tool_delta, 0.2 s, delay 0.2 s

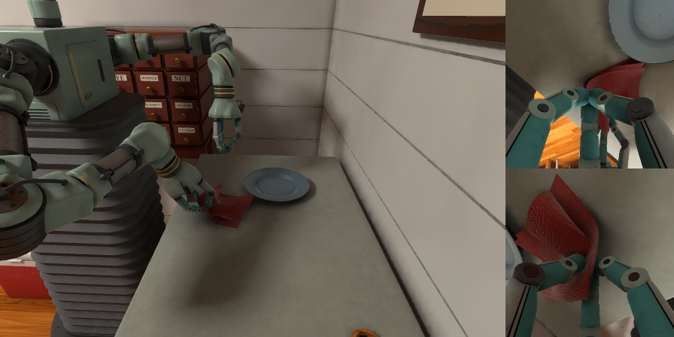R -132 453 644, 38 88 29, -92 37 9, 0, tips 0 -13 147, 5 2 147, -5 4 147. L -82 362 816, 0 98 -20, 100 -1 -4, 0, tips 0 7 147, 6 -4 148, -7 -4 148. Camera 500, 0 47 88, 100 -1 0

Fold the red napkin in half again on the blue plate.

R526531483497500501537t500528482i467481469m534480468 L500500500t500496498i493504496m507504496
